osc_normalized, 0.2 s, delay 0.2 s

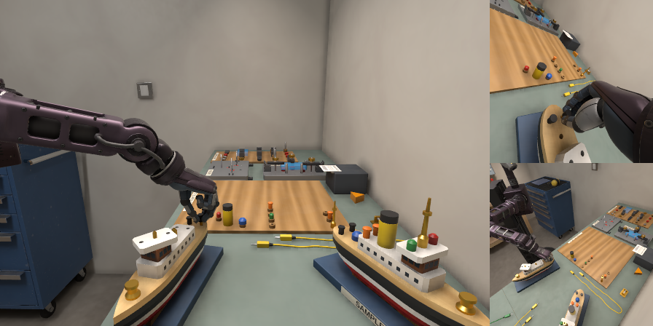R 248 -603 107, 8 1 -100, 90 -42 7, 3, tips 13 31 104, 20 47 105, 6 44 104, -8 35 49, -18 34 45. Base. Camera -120 -993 357, 77 58 -26, 60 -80 -1

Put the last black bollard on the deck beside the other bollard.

[0.001, 0.001, -0.006, 0.000, 0.000, 0.000, 1.00, 0.000, 0.000, 0.000, 0.000, 0.000, 0.000, 0.000, 0.000, 0.000, 0.000, 0.000, 0.000, 0.000, 0.000, 0.000, 0.000, 0.000, 0.000]
